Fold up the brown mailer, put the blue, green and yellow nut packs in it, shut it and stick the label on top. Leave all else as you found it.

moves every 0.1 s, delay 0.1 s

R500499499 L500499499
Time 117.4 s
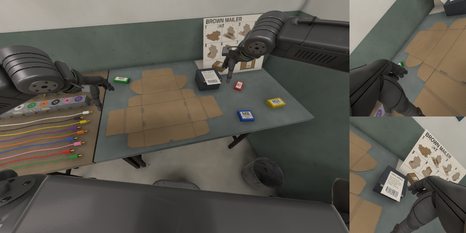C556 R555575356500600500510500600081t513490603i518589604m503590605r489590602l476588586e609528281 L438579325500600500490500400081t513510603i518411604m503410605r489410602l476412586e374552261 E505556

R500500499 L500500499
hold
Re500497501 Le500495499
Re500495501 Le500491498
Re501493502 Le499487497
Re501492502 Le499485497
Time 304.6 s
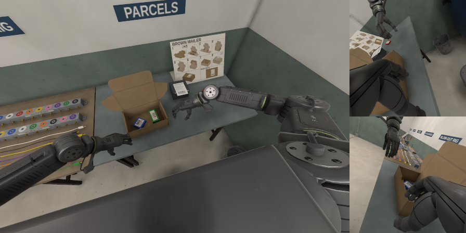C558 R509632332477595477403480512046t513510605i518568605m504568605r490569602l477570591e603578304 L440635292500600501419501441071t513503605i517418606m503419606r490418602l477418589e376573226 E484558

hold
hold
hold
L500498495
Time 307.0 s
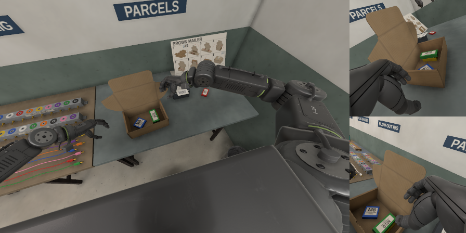C558 R490599345455588483437482576034t513516604i518562605m504562605r490563602l477565591e596571309 L413633311533594506459520411044t513488604i518432606m503432605r490431602l477430592e375570220 E484558

R481464513494522504500e475495518
R480465516495521503500e472495519
R478469526495519503500e466493521
R475474537496515502500
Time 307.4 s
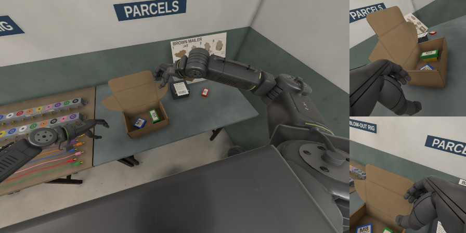C558 R482586351448585491461486591034t513516604i518562605m504562605r490563602l477565591e586570317 L413632311532594506459520411045t513489604i518432606m503432605r490431602l477430592e375570220 E484558

R474481547498510501500
R475490550
R477507534
R479522514
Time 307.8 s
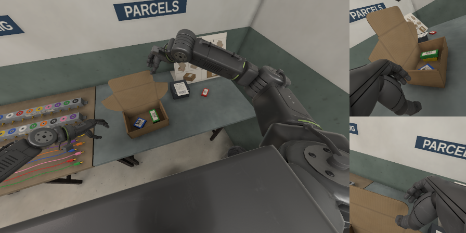C558 R474582366446584493469488594034t513516604i518563605m504562605r490563602l477565591e576568322 L413632311532594506459520411045t513489604i518432606m503432605r490431602l477430592e375570220 E484558

R480533498
R481534491
R487526492500500501500
hold
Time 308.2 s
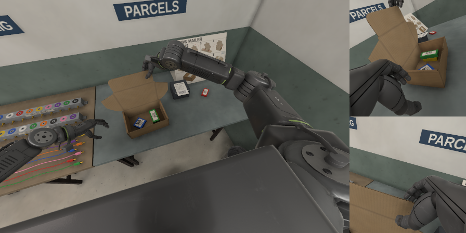C558 R466593366446584493469488594034t513516604i518563605m504562605r490563602l477565591e568574323 L413632311532594506459520411045t513489604i518432606m503432605r490431602l477430592e375570220 E484558

hold
R501500499
hold
hold
hold
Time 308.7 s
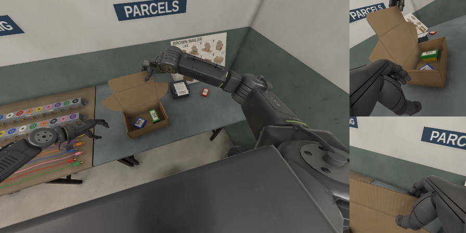C558 R466594366446584493469488594034t513516604i518563605m504562605r490563602l477565591e567575322 L413632311532594506459520411045t513489604i518432606m503432605r490431602l477430592e375570220 E484558

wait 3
Rt500504500i500495500m500495500r500495500l500494500
hold
Rt500504500i500495500m500495500r500495500l500495500
Rt500504500i500495500m500495500r500495500l500495500
Ri500495500m500495500r500495500l500495500
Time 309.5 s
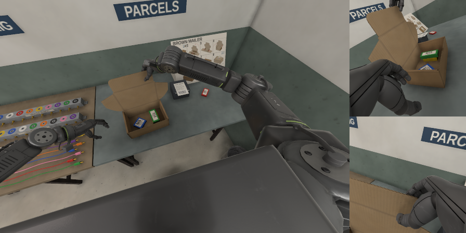C558 R466594366446584493469488594025t513520604i518557605m504557605r490558602l477559591e567575322 L413632311532594506459520411045t513489604i518432606m503432605r490431602l477430592e375570220 E484558

Rt500504500i500495500m500495500r500495500l500495500
Rt500504500i500495500m500495500r500495500l500495500
Rt500504500i500495500m500495500r500495500l500496500
Rt500504500i500495500m500495500r500495500l500496500
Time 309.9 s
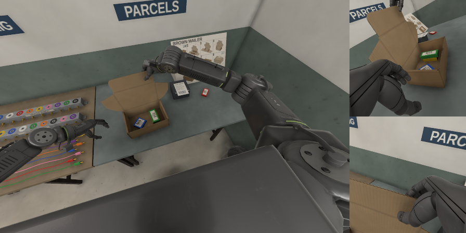C558 R466594366446584493469488594016t513524604i518552605m504552605r490552602l477553592e567575322 L413632311532594506459520411045t513489604i518432606m503432605r490431602l477430592e375570220 E484558

Rt500504500i500495500m500495500r500495500l500496500
Rt500504500i500494500m500495500r500495500l500496500
Rt500504500i500494500m500495500r500495500l500495500
Rt500504500m500496500r500496500l500496500
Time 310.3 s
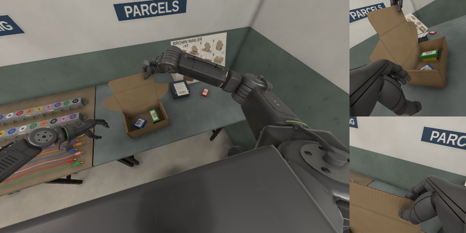C558 R466594366446584493469488594004t513529604i518545606m504545606r490545602l477547592e567575322 L413632311532594506459520411045t513489604i518432606m503432605r490431602l477430592e375570220 E484558

Rt499505500
Rt501510496i499494497m500498498r500497499l500495500
Rt502521491i499489495m500495497r500497498
Rt504529485i499485493m500493496r501495498l501498499
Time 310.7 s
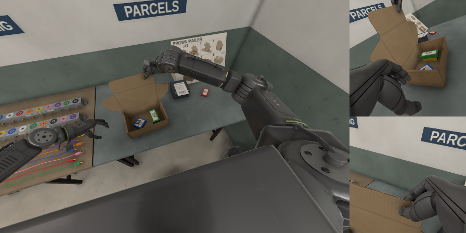C558 R466594366446584493469488594000t513530605i517542605m504543606r490543603l477544592e567575322 L413632311532594506459520411045t513489604i518432606m503432605r490431602l477430592e375570220 E484558

Rr501496498l502497499
Ri498485493m501493496
Rl501497499
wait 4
R502499497504501501500
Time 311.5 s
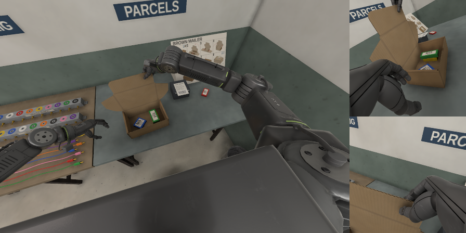C558 R466594366446584493469488594000t513531604i519541605m503542605r490542602l477543592e567575322 L413632311532594506459520411045t513489604i518432606m503432605r490431602l477430592e375570220 E484558

R504500494510501504500e509507495
R505501490516501507500
R506502488519500508500
R506503487520500509500
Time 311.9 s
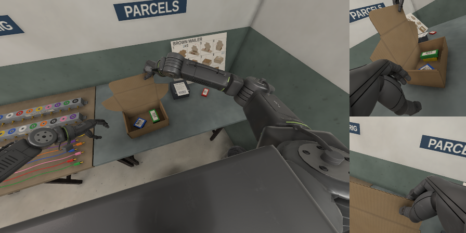C558 R466594364442581504470475592000t514532604i519541605m503542605r490542602l477543592e570577321 L413632311533594506459520411045t513489604i518432606m503432605r490431602l477430592e375570220 E484558

R506504488521500509500
R505505488521500509500t502527486m501494497r500498499l502497499
R505506489521499508500
R505508488521499508500
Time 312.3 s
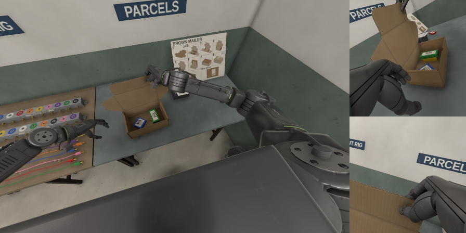C558 R468595361434571524474448581000t514532604i519542606m504542605r490542602l478542592e575588313 L413632311532594506459520411045t513489604i518432606m503432605r490431602l477430592e375570220 E484558

R505510488521498508500e507533473
R505512489522497506500i497482491m499494497
R505515489522496504500
R504517490522495502500
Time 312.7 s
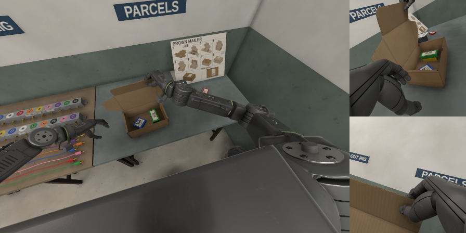C558 R469596358428558537475428565000t514533603i518543606m503542605r490541602l478542592e578598305 L413632311532594506459520411045t513489604i518432606m503432605r490431602l477430592e375570221 E484558

R504520492522495500500
R503522493522495499500t501524488i498480490m501492496r501497499
R502523494522496498500
R501524496521497498500t500522489i498478489m502491495
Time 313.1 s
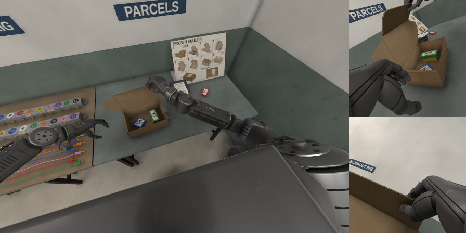C558 R470600355425549545472415545000t515535603i518545606m502543606r490542602l478541592e578606297 L413632312532594506459520411045t513489604i518432606m503432605r490431602l477430592e375571221 E484558

R500523497521498497500
R500524499521500496500i498480490l499500500e439542431
R500525499521501496500
R500526500521502497500
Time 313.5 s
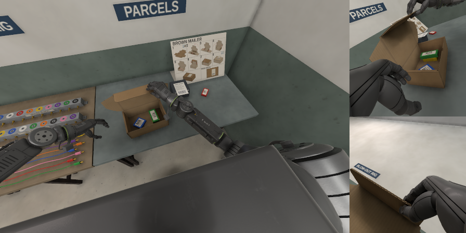C558 R470605354425538554468407521000t514533604i518543606m505543605r490541602l478540591e566620278 L413632311532594506459520411045t513489604i518432606m503432605r490431602l477430592e374571221 E484558

R500526502521503499500
R499522503517503500500i498481492
R499517504510502499500t502526487
hold
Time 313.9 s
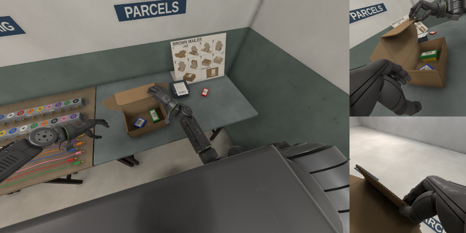C558 R470610355426523564469405499000t514533603i518546607m505546606r490543603l477540591e545625265 L413632312532594507459520411045t513489604i518432606m503432605r490431602l477430592e375571222 E484558

R499510503
hold
hold
Rt501513494i499489496m499494497r500498499 Lt500498500i500501500m500501500r500503500l500502500
Rt500501500i500501500m500499500r500499500 Lt500491499i500504499m500503499
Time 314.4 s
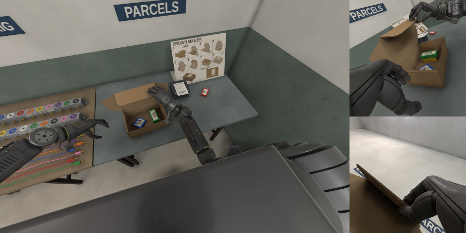C558 R470611355426521564470405495000t515533603i518546607m505547606r490543603l477540591e542625264 L413632312532594506459520411045t513489604i518432606m503432605r490431602l477430592e375571221 E484558

Rt500499500m500501500r500501500l500501500 Lt500497500i500501500m500501500
Rt500498500i499500500m501500500r501500499l500502500 Lt500491499i500505499m500503499
Rt500499500i500499500m501500499r501500499l500503500 Lt500503500i500500501m500501500
Rt500499500i500500499m501501499r501500499l500504500 Li500499500
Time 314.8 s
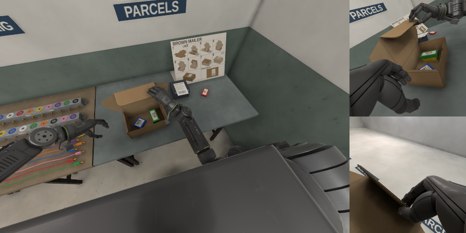C558 R470612355427523564468405497008t515530604i517551608m505551607r490547604l477542591e543625263 L413632311532594506459520411034t513482604i518436605m503435605r490434602l477432592e375571221 E484558

Rt499492500i500509499m500506499r500507499l499513501 Lt500505501i500498500
Rt498484500i500515496m499511498r500516498l499517501
Rt498481500i500519494m498516498r500522498l500519500
Rt499489500i500516494m497515497r500515499
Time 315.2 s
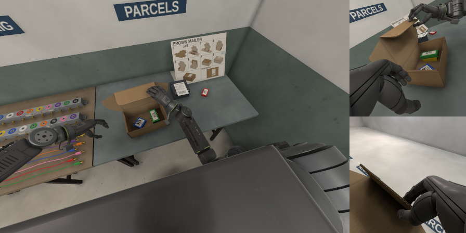C558 R470613355427524564467406498023t514523604i517559607m505557606r490554602l477554592e544625263 L413632311532594506459520411040t513487605i518434605m503435605r490434602l477432592e375570221 E484558

Rt500497500i500510496r500505500l500508499
Ri500504499m498504499r499498501l500504500
Ri500499501m499500500
Ri500495502m500498501
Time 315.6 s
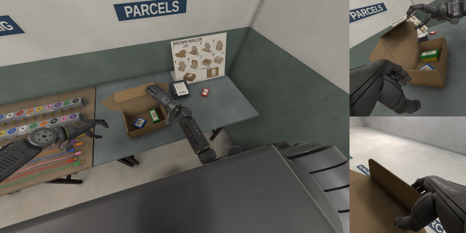C558 R470613355427524564467406498049t513513604i517576601m502572603r490568602l477567592e544625263 L413632311532594506459520411040t513487605i518434605m503435605r490434602l477432592e375570220 E484558

R507499497i500493502m501496501e509501500
R517497493i500492502m501495501r500498500e523502497
R527494489i500492502m501495501e535502495
R533492487i500492502m501495501e540500493
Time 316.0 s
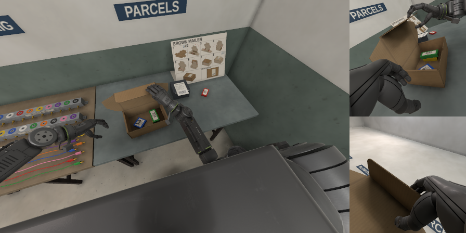C558 R472613354427524564467406498045t513513604i517572603m503569604r489566602l477568592e547625263 L413632311533594506459520411040t513487605i518434605m503435605r490434602l477432592e375570221 E484558

R532494490497501498500i501492501m500498500e543497497
R525497497491503495500i501493501m500499500e548493507
R519501503486504491500e555487521
R516502507483505490500r500501500
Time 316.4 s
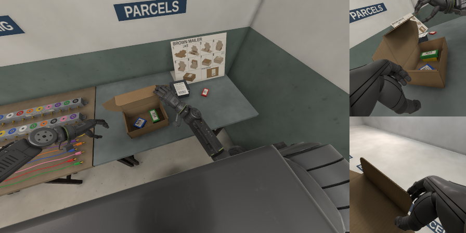C558 R482611351430531564463407505040t513513604i518566606m503565605r489566602l477568592e566624264 L413632311532594506459520411040t513487605i518434605m503435605r490434602l477432592e375570221 E484558

R515502509483505489500
R515502509482505489500i499496499
R517503509482505489500
R519505510481506488500
